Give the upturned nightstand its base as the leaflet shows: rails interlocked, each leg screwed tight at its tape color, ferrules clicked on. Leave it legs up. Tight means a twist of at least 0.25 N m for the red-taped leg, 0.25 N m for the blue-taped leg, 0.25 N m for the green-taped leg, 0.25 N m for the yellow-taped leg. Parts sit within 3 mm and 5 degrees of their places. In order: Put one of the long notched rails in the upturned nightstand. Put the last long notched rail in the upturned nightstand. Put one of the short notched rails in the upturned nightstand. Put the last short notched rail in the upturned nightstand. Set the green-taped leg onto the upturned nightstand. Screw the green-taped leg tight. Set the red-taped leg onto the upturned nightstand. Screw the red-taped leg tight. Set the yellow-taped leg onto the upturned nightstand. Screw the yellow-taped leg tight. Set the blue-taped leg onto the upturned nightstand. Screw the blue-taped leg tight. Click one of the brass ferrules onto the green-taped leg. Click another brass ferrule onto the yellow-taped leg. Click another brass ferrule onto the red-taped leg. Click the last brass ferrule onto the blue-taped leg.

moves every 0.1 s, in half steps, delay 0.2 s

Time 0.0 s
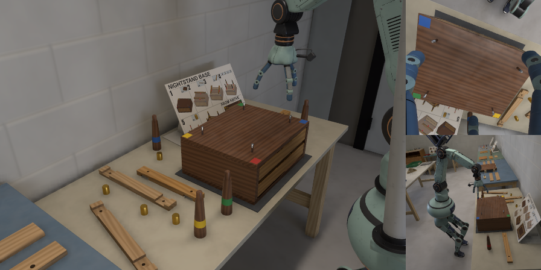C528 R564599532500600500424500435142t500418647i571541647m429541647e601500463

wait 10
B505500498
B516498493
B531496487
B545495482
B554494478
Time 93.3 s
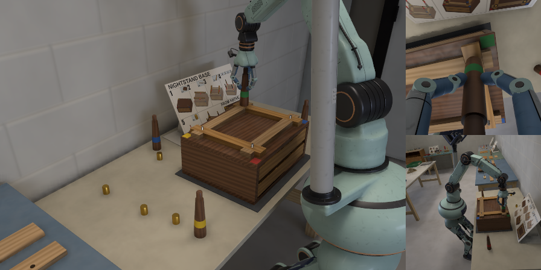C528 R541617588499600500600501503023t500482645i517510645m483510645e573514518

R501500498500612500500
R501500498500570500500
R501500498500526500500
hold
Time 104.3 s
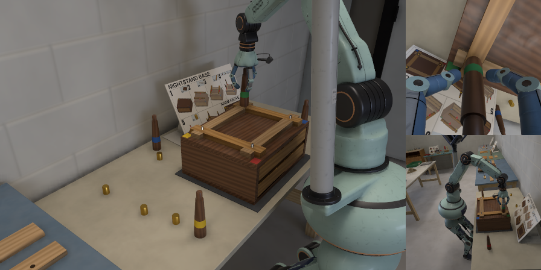C528 R541618588499600501429500430042t500471647i525515646m475514646e574514518

Rt500505500i496498500m504498500
hold
Rt500505500i496498500
R500500500500502500500t500505500i496497500m504498500
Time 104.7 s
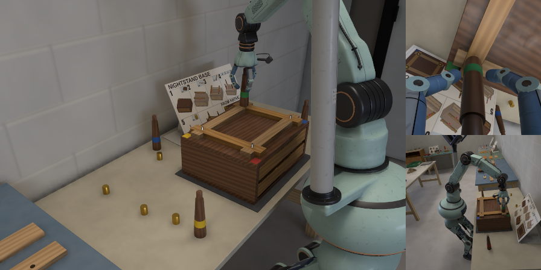C528 R541618588500600501429500429040t500472647i524514646m475514646e573513518

Rt500505500i496497500m504498500
R500500500500502500500t500503500m504498500
R500500500500504500500t500500499i496498500m504498500
R500500500500516500500t500508496i492495496m508495496
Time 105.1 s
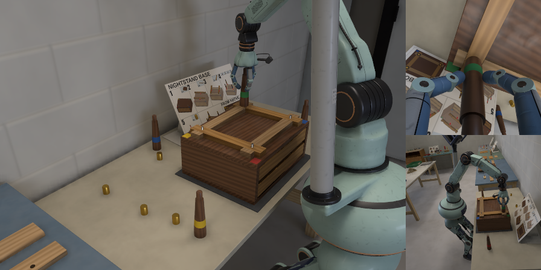C528 R541618588500600501429500430029t500478647i519511646m480511646e574513518

R500500500500532500500t500523488i475486484m525485484
R500500500500566500500t500534479i463479468m537478468
R500500500500598500500t500536476i460478463m539476463
R501500498500612500500i460478464
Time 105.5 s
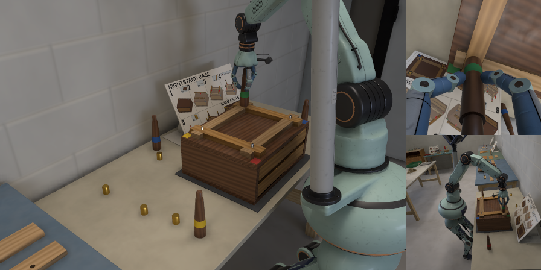C528 R541618588500600501420500440025t500480646i518509646m482511646e574514518

R501498498499614502500m538475465
R498498499499616502500t500534478
R498498499500616500500
R498498499500614500500
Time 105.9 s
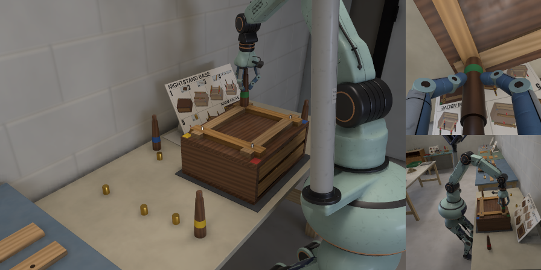C528 R542618588500600501401500513023t500481645i517510645m483512645e574514518

R500498500500616500500
R500498500500616500500
R500498500502616501500m537474465
R500498500502618501500
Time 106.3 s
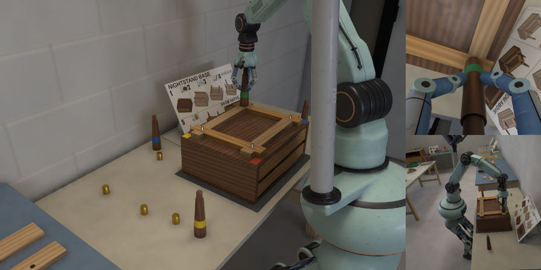C528 R541618588500600500445500583023t500481645i517509645m483512645e573514518

R500498500500616500500
R500498500500614500500
R498498499502616501500t500533478i459480464m537473464
R498498499502616501500i457482464m535472465
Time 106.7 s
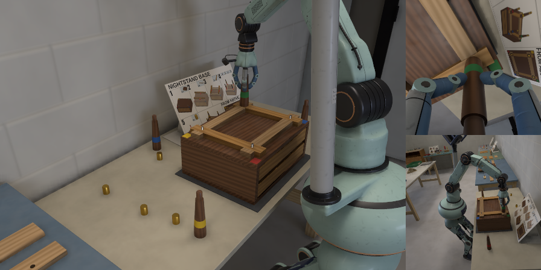C528 R541618588500600501527499596023t500481645i518509645m484512645e573514518

R497498501500608500500i455485463m531469466
R500498500500568500500i455490464m529464465
R503498499500526500500i456494467m527461465
Rt501532479i457496468m526458464
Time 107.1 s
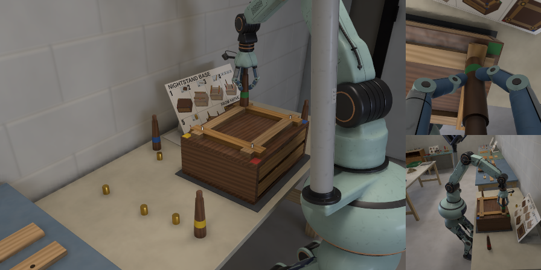C528 R541618588500600501590500544023t500483645i519500644m491519644e573514518

Rt501532479i456498468
Rt501525485i463496475m527465468
Rt500509496i488497495m511486493
Rt500499500i501500500m499501500
Rt500497500i502502500m497501500
Rt500497500i502503500m496502500
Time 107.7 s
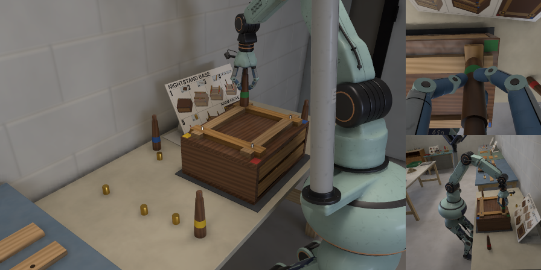C528 R541618588500600500594500534023t500482645i519499644m492520644e573514519

hold
hold
hold
hold
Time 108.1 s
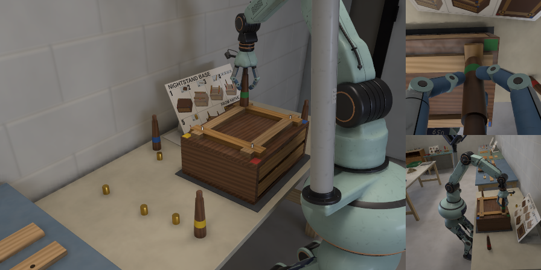C528 R541618588500600501594500533030t500478645i522500645m489522644e573514518

Ri499501499
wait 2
R500478500t500491501i507509501m489499502
R500450500t500490501i508514502m487497502
R501420498t500492501i506514502m487497502
R502402501500498500500i502508501m492496501
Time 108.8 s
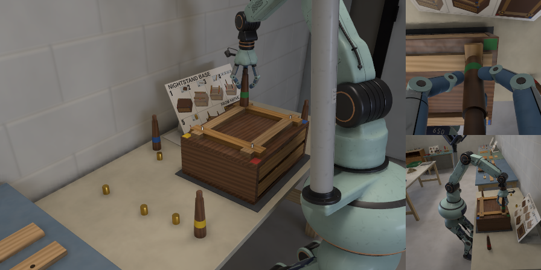C528 R541615588500600501594500534036t500474646i525505645m484522645e574513518

R514396504500486500500t500499501i500503501m495497501
R531412511498468499500t500499500
R559462520498442499500m498499500
R581516530500418500500
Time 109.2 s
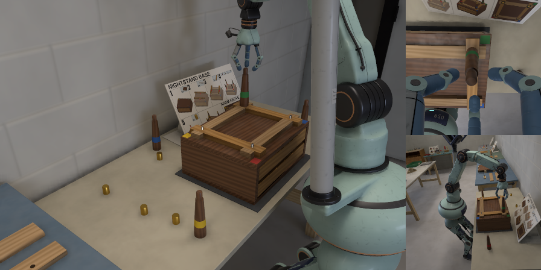C528 R543594588499600501591500541048t500468647i529516646m473517647e577508512

R591546532499408502500
R594554532500406500500
R593558531500406500500
R590558531501410498500
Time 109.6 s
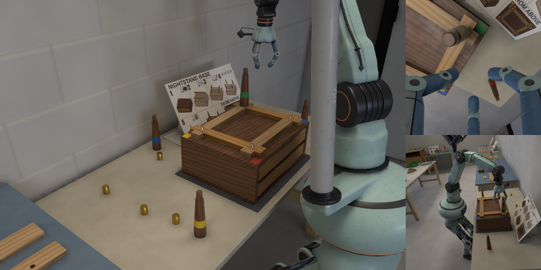C528 R561597595499600500552501585049t500468646i529516647m472517647e582508514

R591558532501408498500
R588556530500408500500
R590558531500408500500
R590558531501408498500
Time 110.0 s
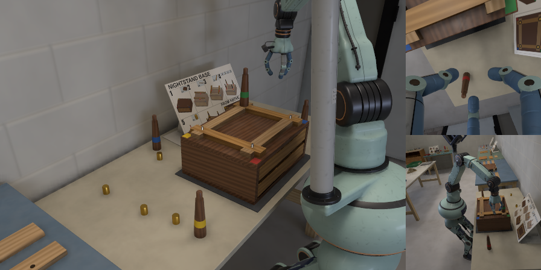C528 R580610602499600500487500599049t500468646i529516647m472517647e588512522

R590556531501408498500
R591556530501406498500
R591558530503408499500
R583556527502416501500
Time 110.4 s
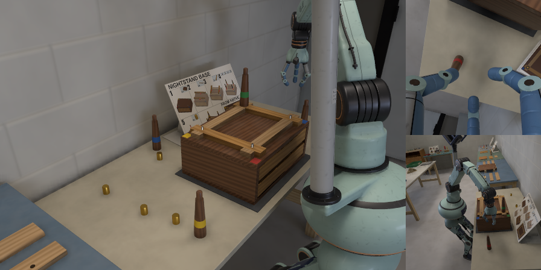C528 R600622609500600499427500568049t500468646i529516647m472517647e595519531

R559552520501440498500
R528542512501470498500
R508524503501488498500
hold
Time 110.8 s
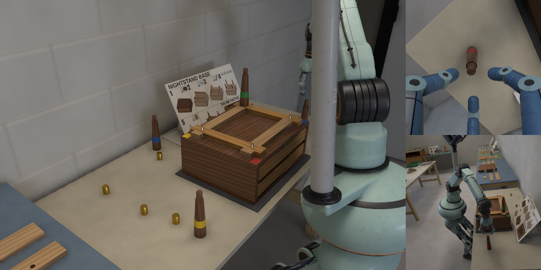C528 R615634614500600499403500523049t500468646i529516647m472517647e603528539

hold
hold
R497522501
R497548501502500501500
